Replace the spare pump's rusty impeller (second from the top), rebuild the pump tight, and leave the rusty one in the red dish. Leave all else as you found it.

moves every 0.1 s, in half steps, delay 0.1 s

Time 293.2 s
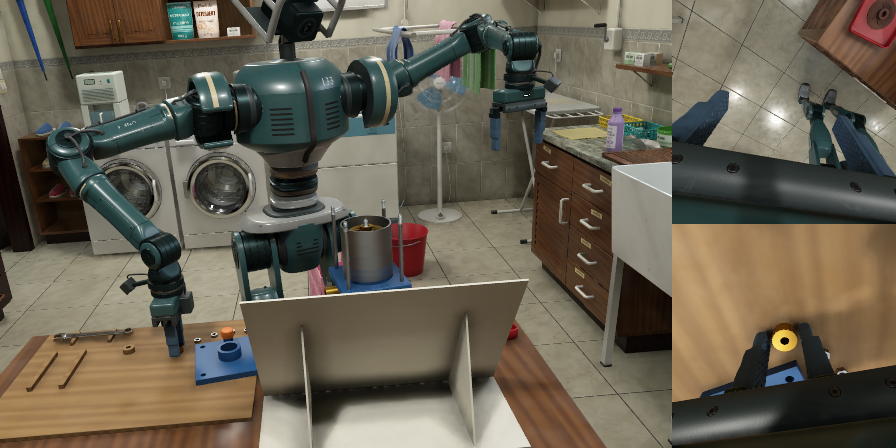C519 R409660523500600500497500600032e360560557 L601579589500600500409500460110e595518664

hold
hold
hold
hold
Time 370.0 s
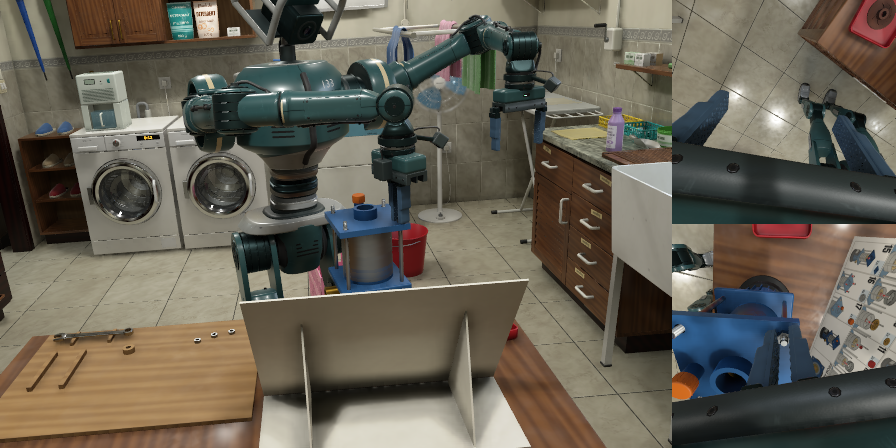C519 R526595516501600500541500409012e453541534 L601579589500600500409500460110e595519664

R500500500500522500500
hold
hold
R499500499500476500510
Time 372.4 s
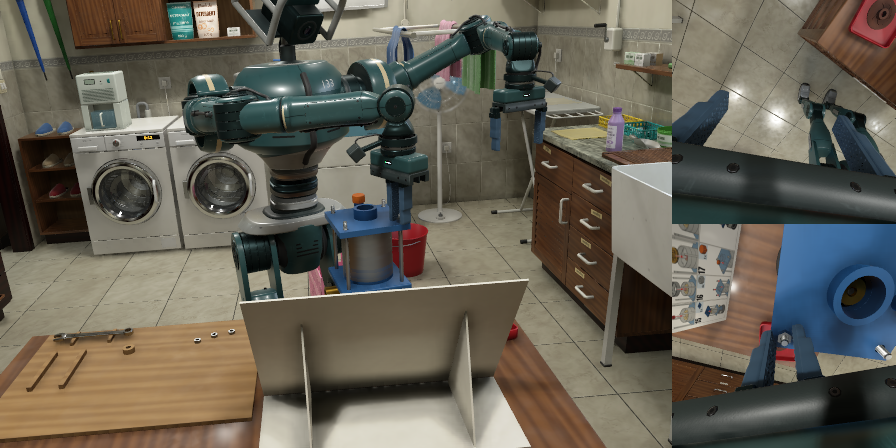C519 R526595516499600500435500576019e453544534 L601579589500600500409499460110e595519664

R500500500499402499500
R500500500499440499500
R500500500500478500500
hold
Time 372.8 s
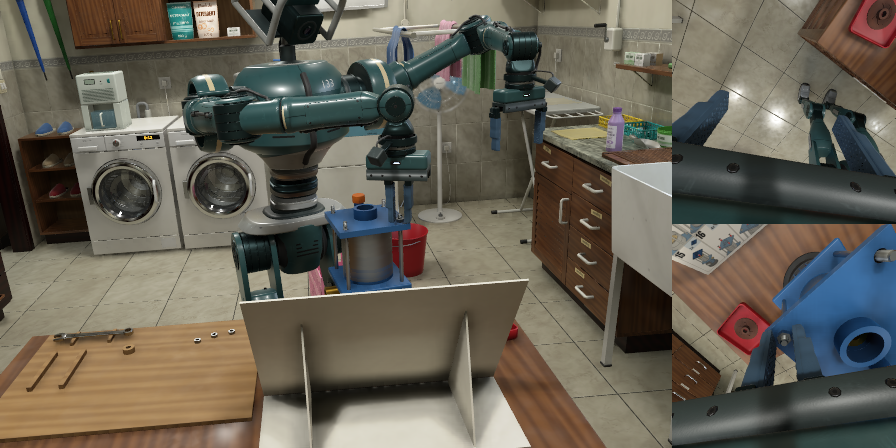C519 R526595516500600499404500529019e453545534 L601579589500600500409499460110e595519664

hold
R500500500500524500481
R500500500500550500500
R500500500500576500500
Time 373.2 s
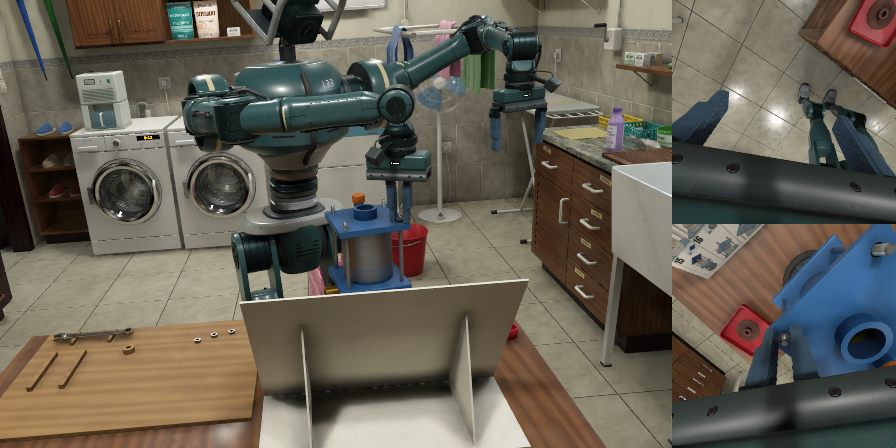C519 R525595516499600500408500540014e453545534 L601579589500600500409500460110e595519664

R500500500501592501500
R500500500501598501500
R500500500500598500500
R500500500500600500500
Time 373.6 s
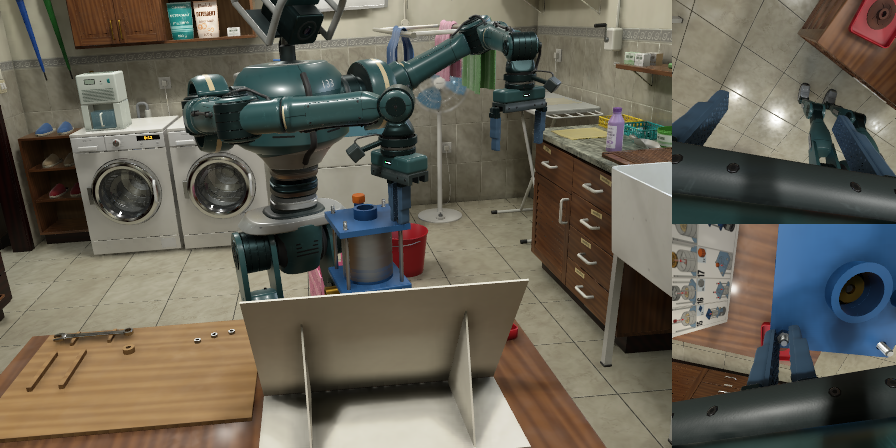C519 R526595516500600500454500589012e453545534 L601579589500600500409500460110e595519664

R500500500501600501500
R500500500501598501500
R500500500501598501500
R500500500501600501500
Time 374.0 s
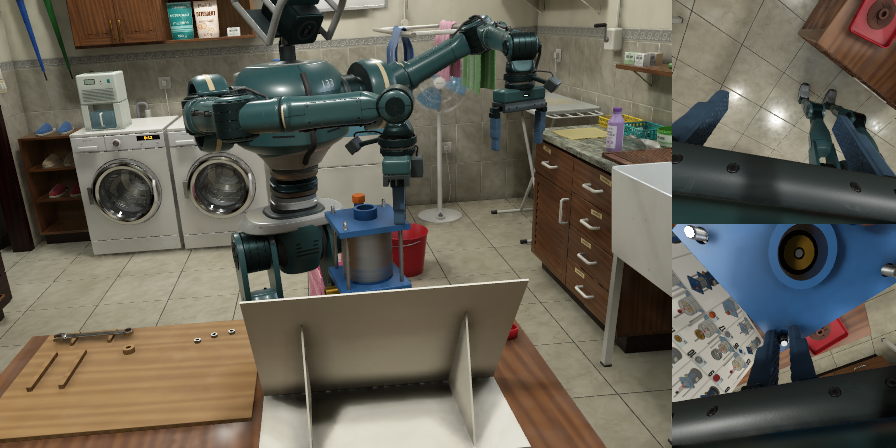C519 R526596516500600500527500596012e453544534 L601579589500600500409499460110e595519664

R500500500501598501500
R500500500501600501500
R500500500501600501500
R500500500501600501500
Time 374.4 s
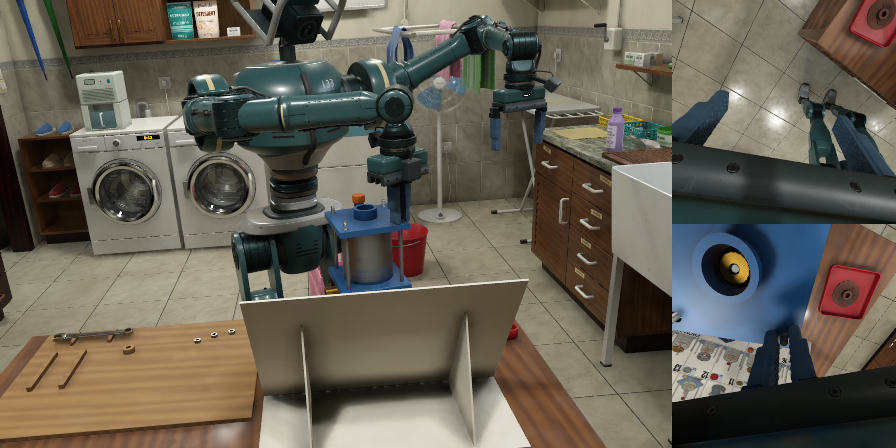C519 R526596516501600500585499552012e453544534 L601579589500600500409499460110e595519664

R500500500501598501500
R500500500501600501500
R500500500501602501500
R500500500501600501500
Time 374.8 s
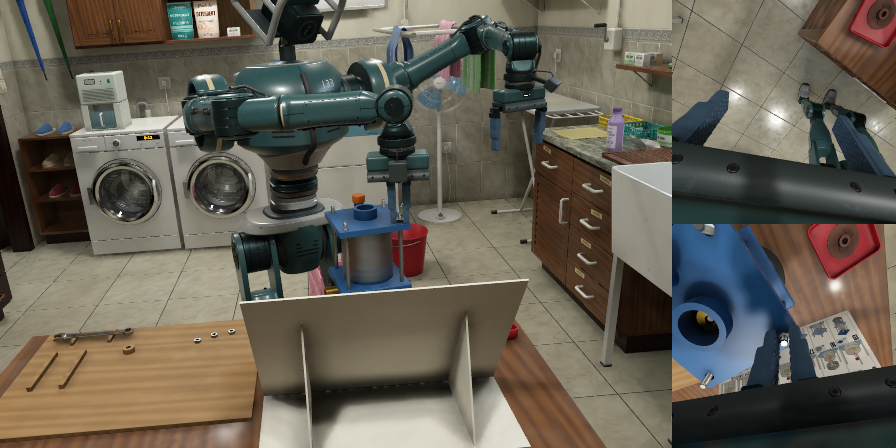C519 R526596516501600500598499481012e452543534 L601579589500600500409499460110e595519664

R500500500501594501500
R500500500501558501500e504492501
hold
hold
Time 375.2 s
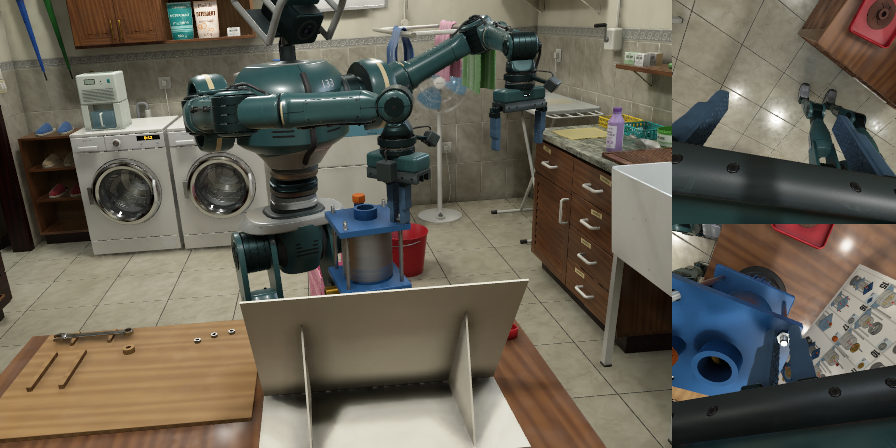C519 R525596516501600500574499433012e452542534 L601579589500600500409500460110e595519664

hold
R500500500500500500512
R500496500499498501500
R500474500499484501500
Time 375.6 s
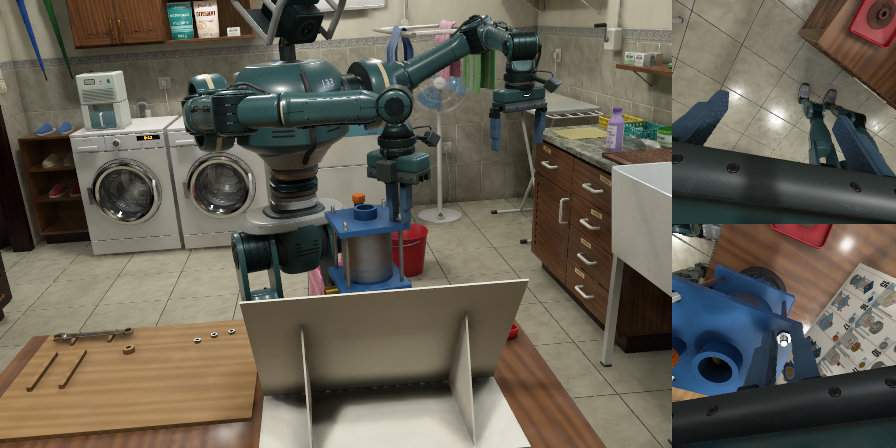C519 R525596516501600500574499433021e452542534 L601579589500600500409500460110e595519664

R496454501500468500500
R477454505500456500500
R453464512500448500500
R425478517500440500500
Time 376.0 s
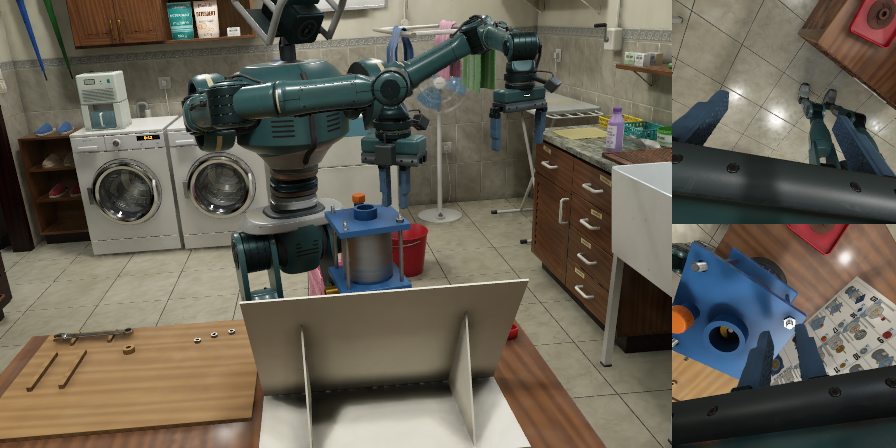C519 R522587517500600499589500454024e451538534 L601579589499600500409499460110e595519664

R406488521500436500500
R395494523500434500500
R393496525500432500500
R395496526500432500500
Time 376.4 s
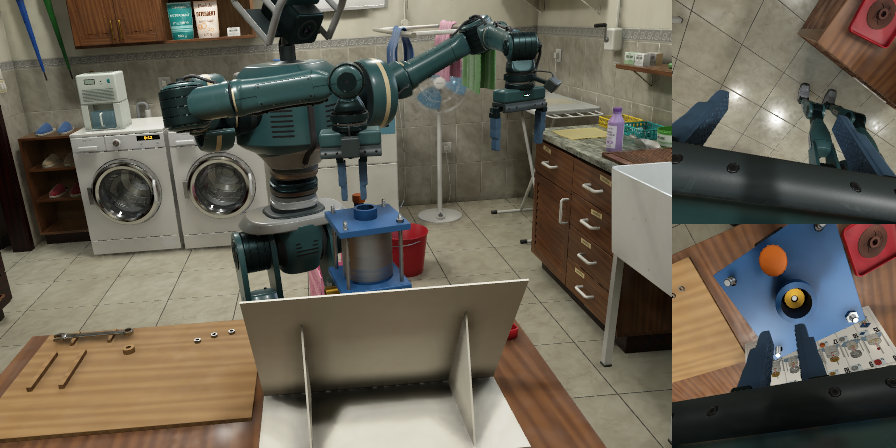C519 R502585522501600500600499501024e430537529 L601579589499600500409499460110e595519664

R395498526500432503500
R393498525500430503500
R395502526501430501500
R396518525501426501500e399516525
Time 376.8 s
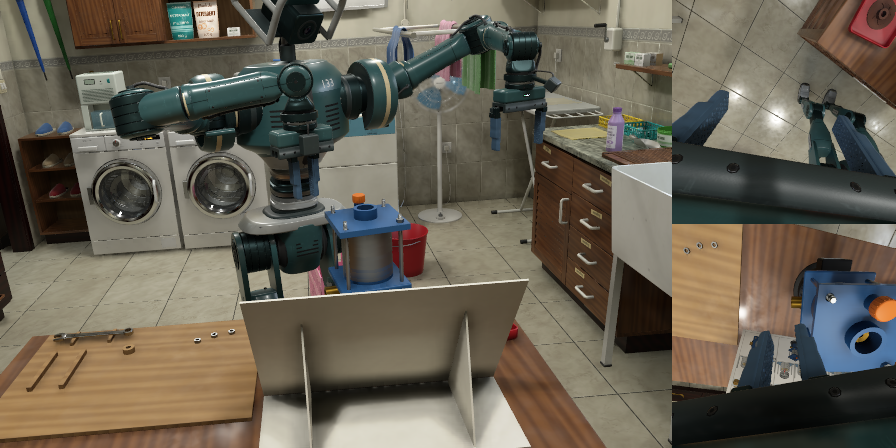C519 R479584528501600499586500551024e408539529 L601579589499600500409499460110e595519664

R403538524500420503500
R418560521500420503500
R430578517501422501500
R446588513501426501500
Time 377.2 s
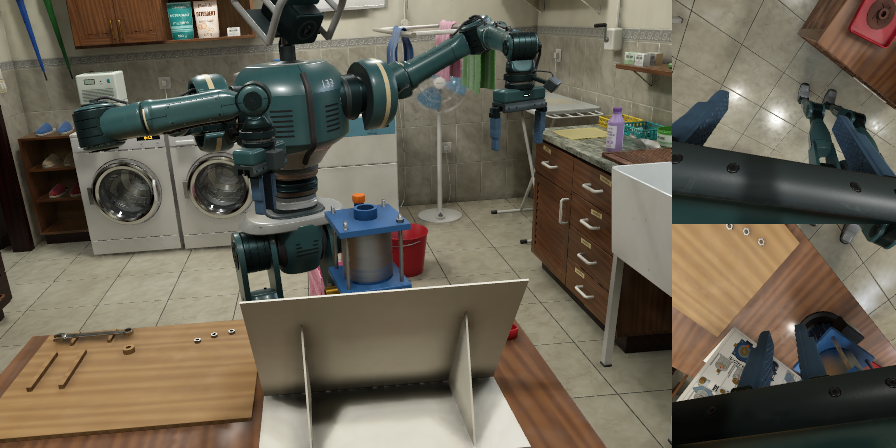C519 R460594533500600500543500590024e387544535 L601579589499600500409499460110e595519664

R455596510501430501500
R459598509500432500500
R459598509500432500500e463528528
R459598509500432500500e467522526
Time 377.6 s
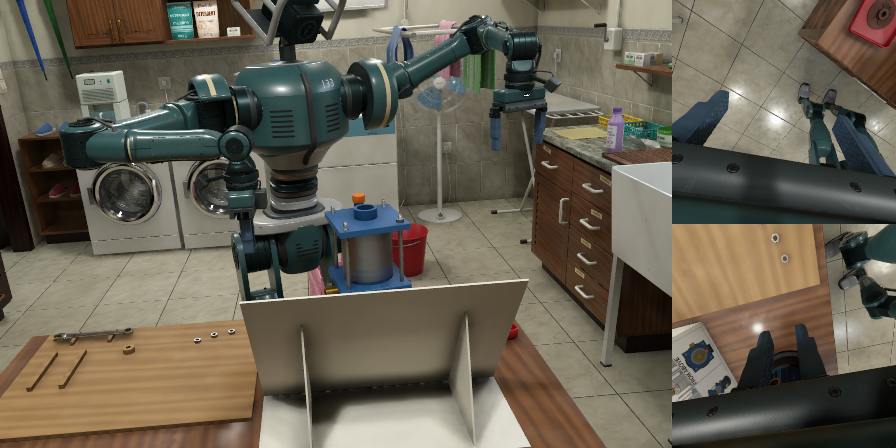C519 R449615535500600500491500600024e376554541 L601579589499600500409499460110e595519664

R459598509500432500500e471522525
R459596509500432500500
R460596508500432500500
R463592508497436500500
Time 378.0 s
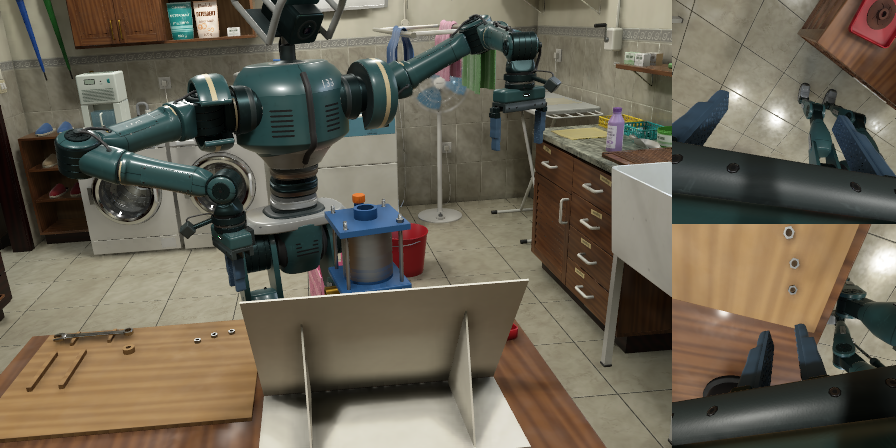C519 R440636538500600501443499582024e370559546 L601579589500600500409499460110e595519664

R469584508497442500500
R483564505500460500500
R494544503500478500500
R500522500500492500500
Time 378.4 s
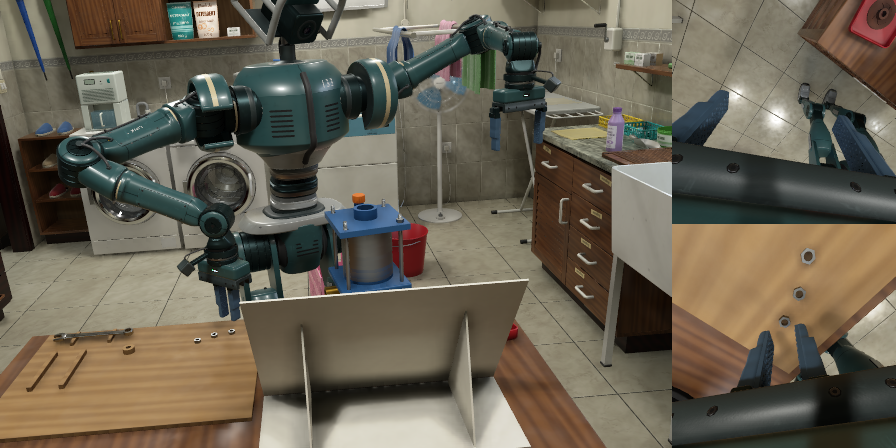C519 R435653539500600500417500556024e368563549 L601579589500600500409499460110e595519664

R500508500
hold
hold
R500514500500502500497
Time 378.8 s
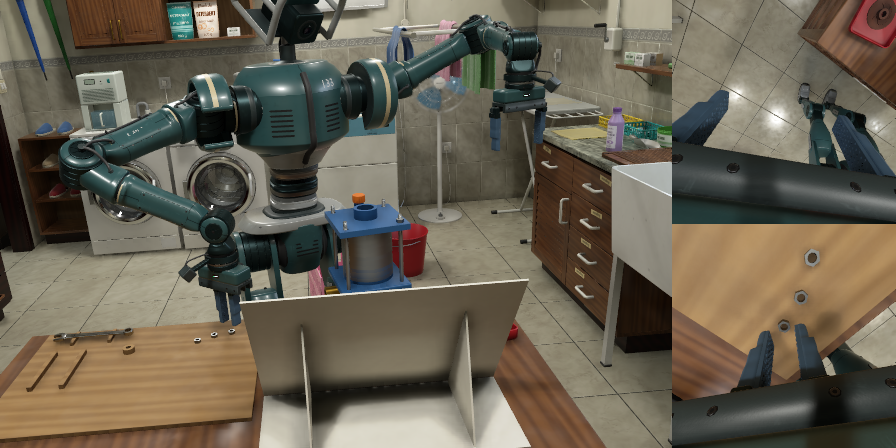C519 R435655539500600500416500554024e369564548 L601579589500600500409499460110e595519664

R501528501500502500497
R501530501500502500500
R501522499
R500512500
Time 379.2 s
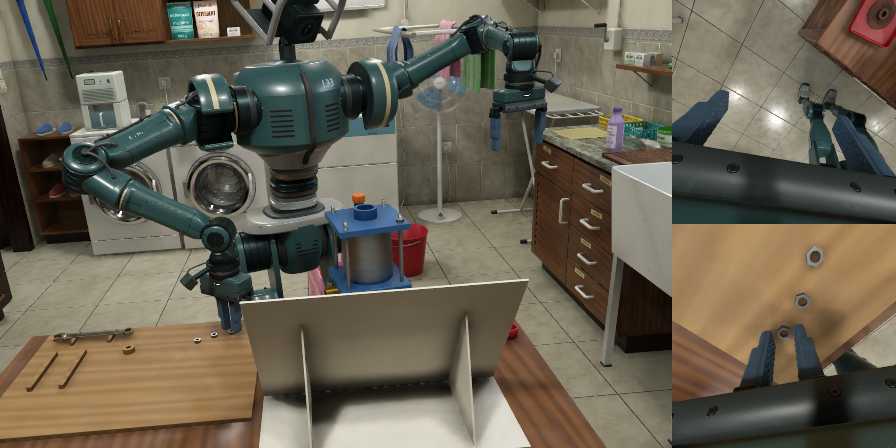C519 R435660539500600500417500555021e371566547 L601579589500600500409499460110e595519664

hold
hold
R500498500500500500479
hold
hold
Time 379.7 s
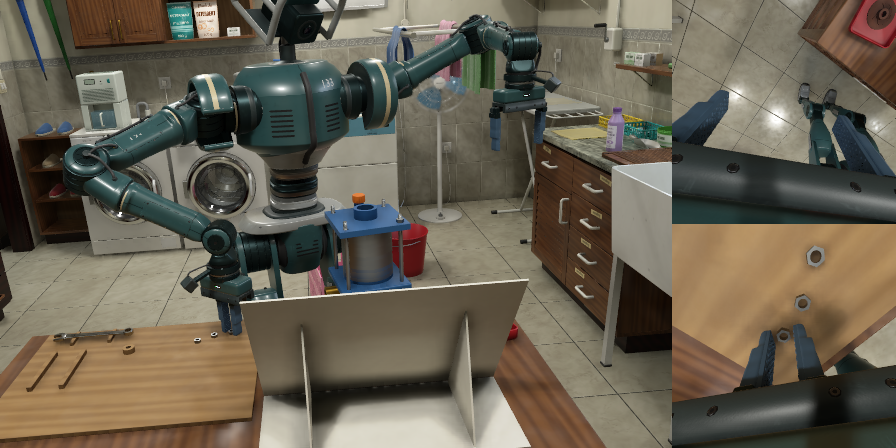C519 R435661540500600500417500555017e371567547 L601579589500600500409500460110e595519664

hold
hold
hold
R500478500500496500500
R503452500500490500500
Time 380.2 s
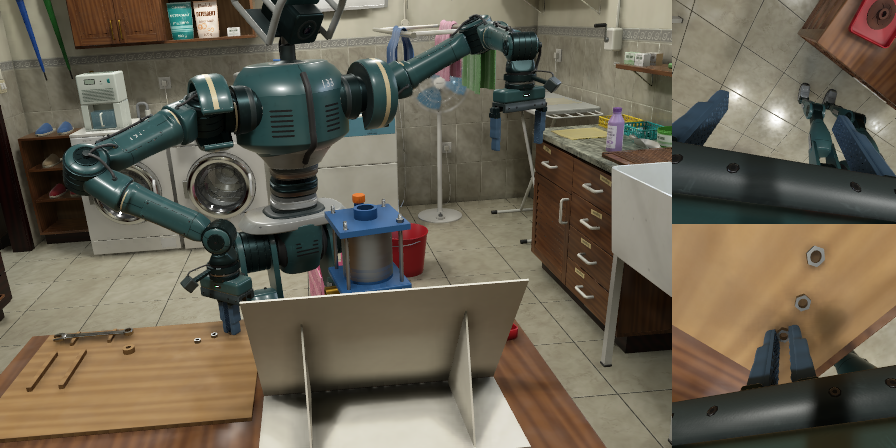C519 R435660540500600500417500555012e371567547 L601579589500600500409499460110e595519664

R513428499500486500500e492470500
R524414499500482500500e502468493
R534406501501480501500
R538404499501480501500
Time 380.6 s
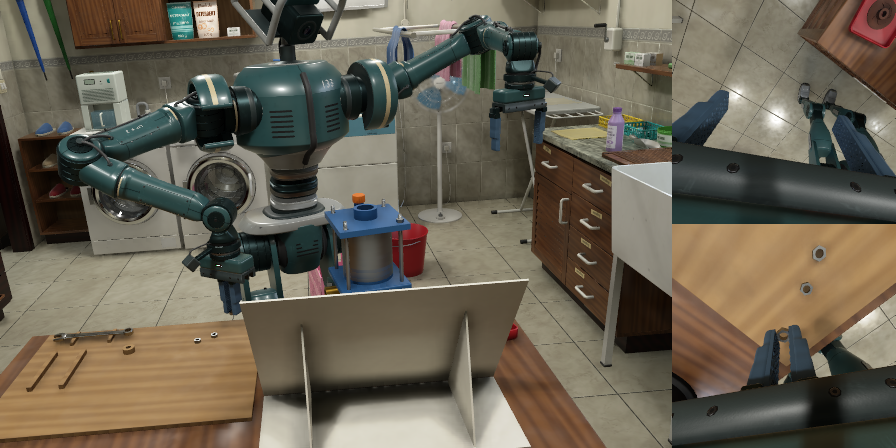C519 R438646539500600500412500547012e369561547 L601579589500600500409499460110e595519664

R541404499500480500500
R541406499500480500500
R540406501501480501500
R538406499501480501500e533464474
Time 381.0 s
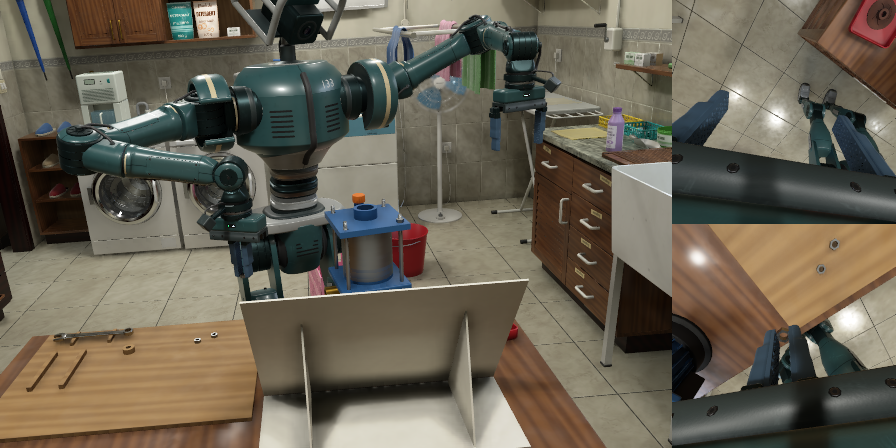C519 R446625539500600500406500533012e373556544 L601579589500600500409500460110e595519664

R540404498500480500500e536460477
R540406498500482500500e539460477
R542406498500480500500
R547410499500480500500
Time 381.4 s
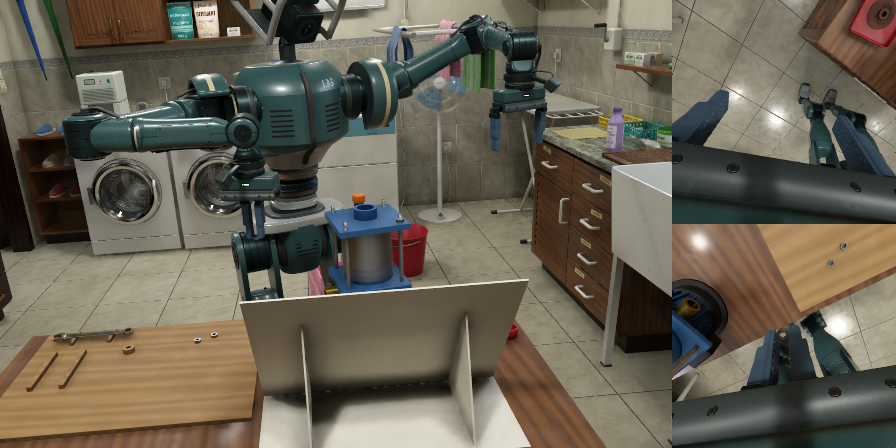C519 R455604538500600500402500519012e380548538 L601579589500600500409500460110e595519664

R559420498500478500500
R574434499500476500500
R588458496500478500500
R599480496500478500500
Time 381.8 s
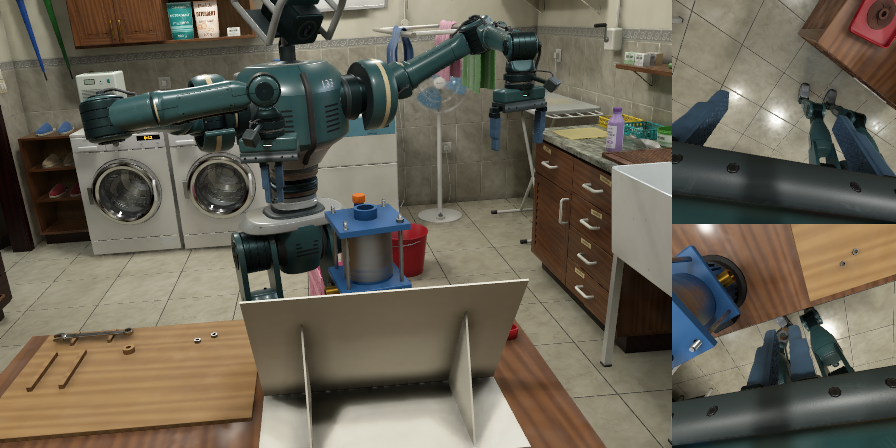C519 R468587538500600500400500502012e394540533 L601579589500600500409500460110e595519664

R599498496500480500500e595488481
R589506497501482499500e586492489
R567510497500486497500
R542514498499492499500
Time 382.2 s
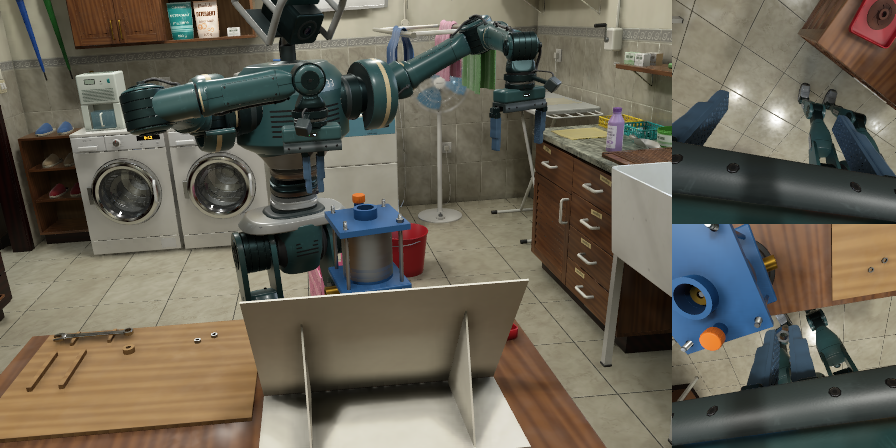C519 R488584537499600500401499487012e415537528 L601579589500600500409500460110e595519664

R520510498499496499500
hold
hold
hold
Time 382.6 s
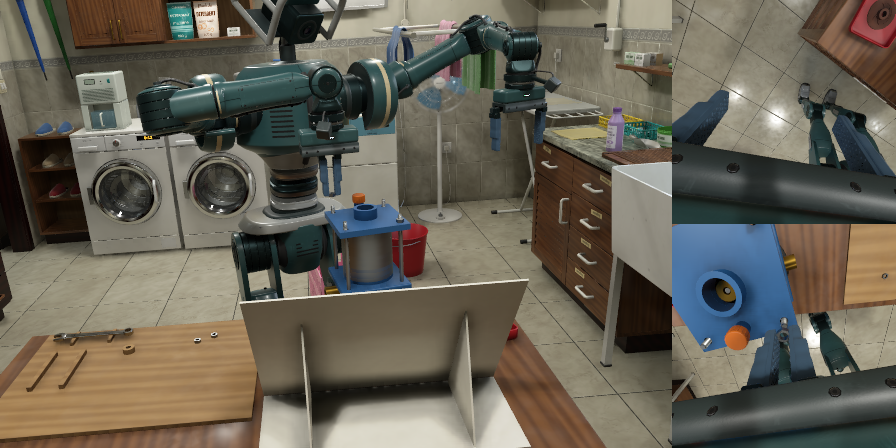C519 R494586537500600500401500483012e420538528 L601579589500600500409500460110e595519664

R499514501
R500526503
R500526503
R500516500
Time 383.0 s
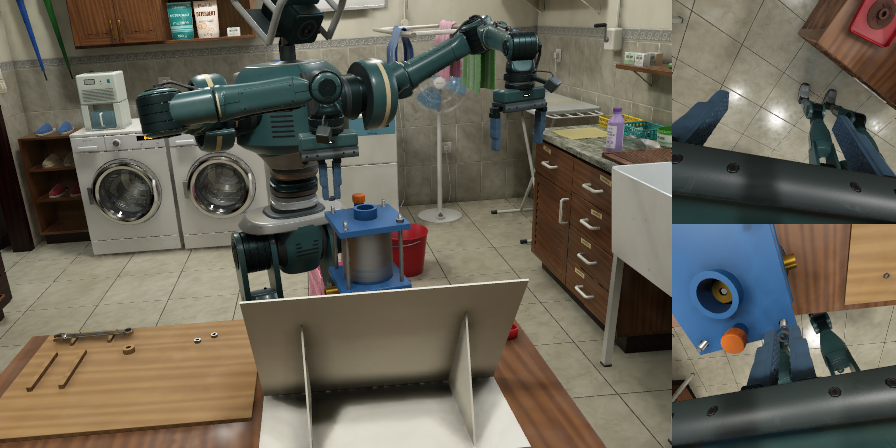C519 R494589537500600500401500483012e420539528 L601579589500600500409499460110e595519664

R500514500
R500514500
R500514500
R500514500
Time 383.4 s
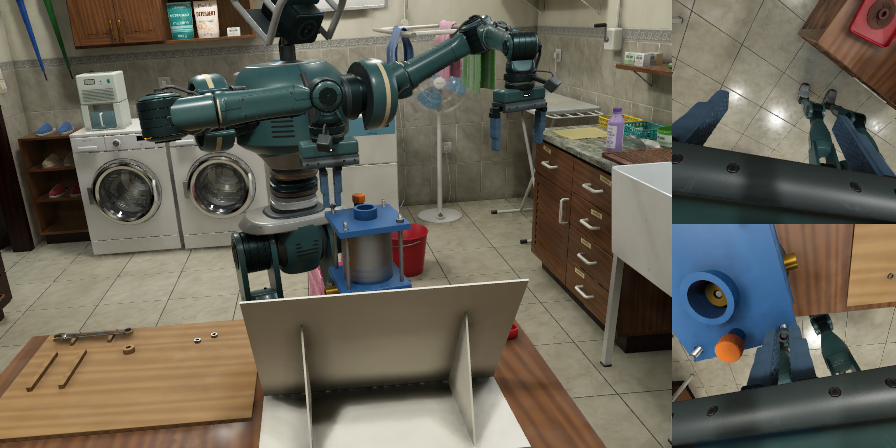C519 R494593537500600500401500483012e420541527 L601579589500600500409499460110e595519664

R500510500
hold
hold
R500502500501524501500
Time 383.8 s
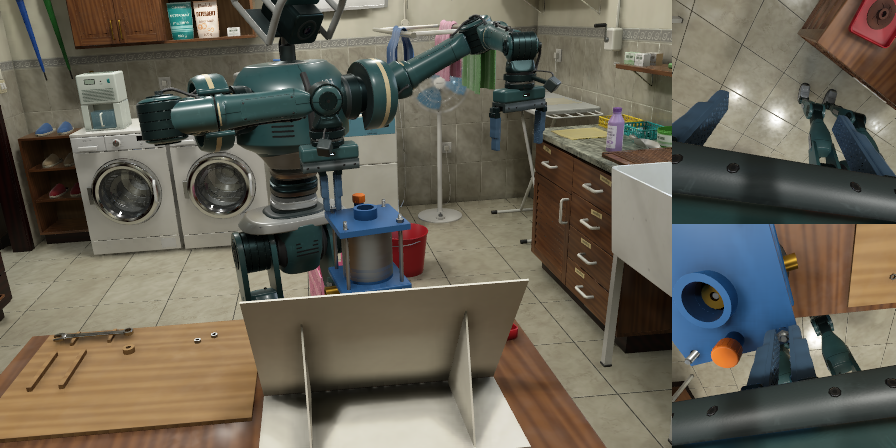C519 R494594537500600500401500483012e420542527 L601579589500600500409499460110e595519664

R500502500501552501500
R500502500500580500500
R500502500500598500500
R499502499500606500500e499490501
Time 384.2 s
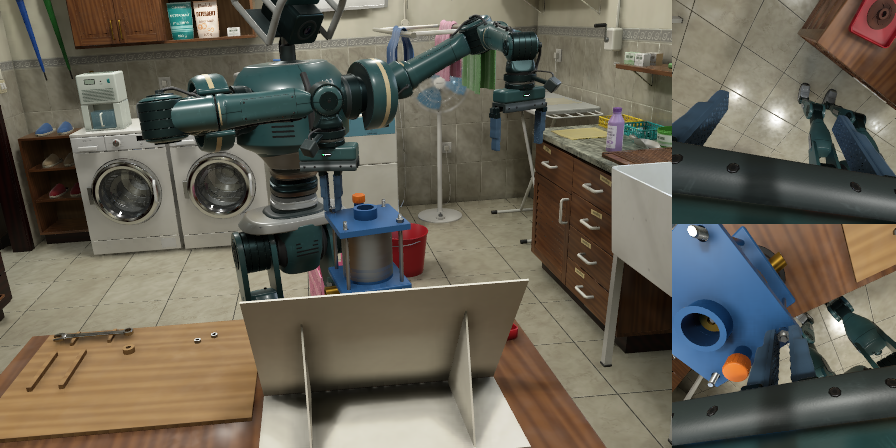C519 R494594537500600500404500527012e420541527 L601579589500600500409499460110e595519664

R499502499500610500500
R497502500500608500500
R497502500500608500500
R497502500500608500500e497484503
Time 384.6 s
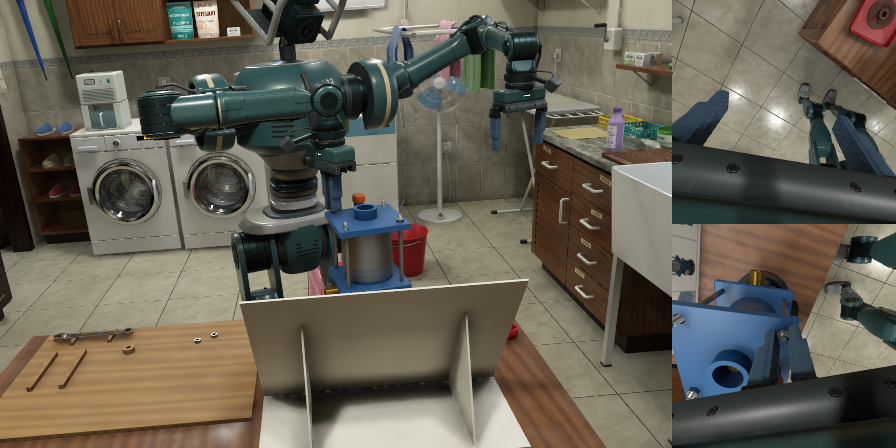C519 R494594537500600500453500588012e420540528 L601579589499600500409499460110e595519664

R497502503500610500500
R497502503501610501500
R497502503503608500500
R497502503503608500500
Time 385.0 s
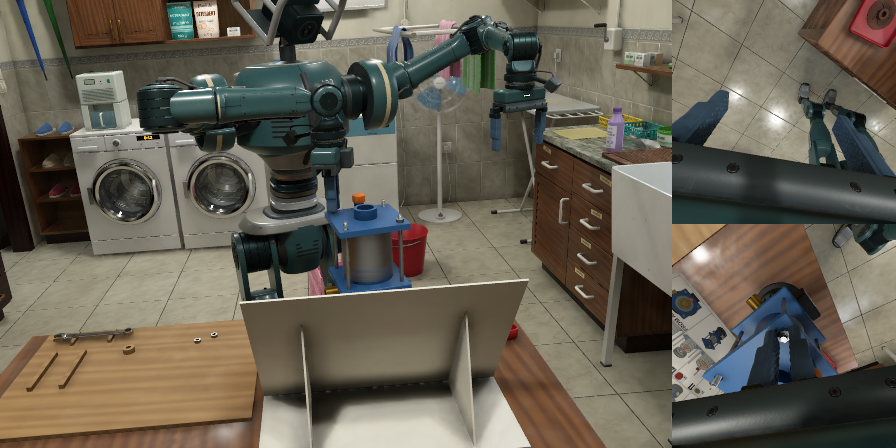C519 R494594537500600500533500594012e420537528 L601579589499600500409499460110e595519664

R496502504501606501500
R497502506501610501500
R497502506503610500500e501482504
R498502507503606500500
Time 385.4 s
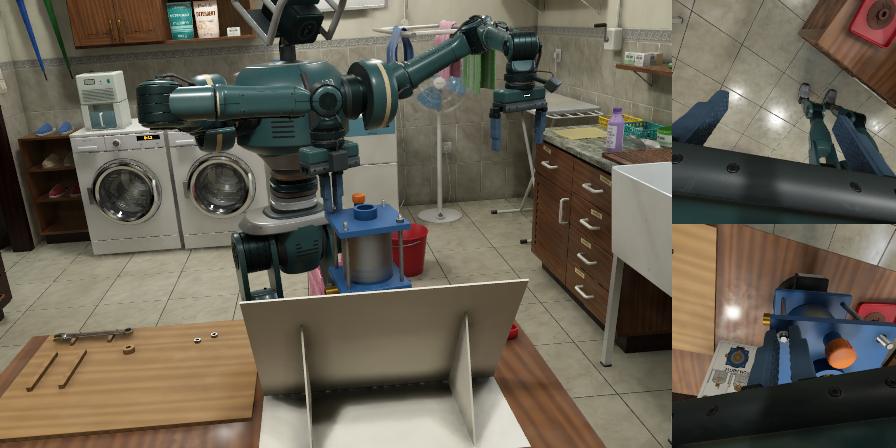C519 R494594536500600499591500541012e420535528 L601579589500600500409500460110e595519664

R498502507501606501500
R500502506503608500500
R500502506503608500500
R501502507501610499500
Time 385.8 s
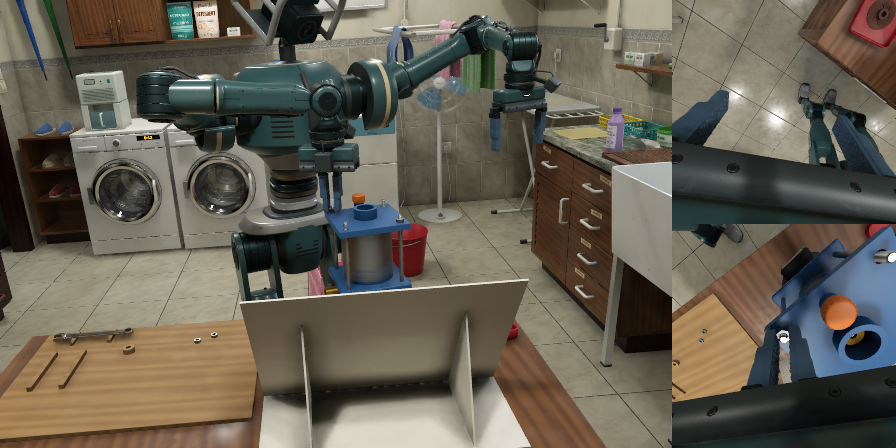C519 R494594536500600499593500463012e420532529 L601579589500600500409500460110e595519664

R501502507501602499500
R501502507503562500500
R503502506503522500500
hold
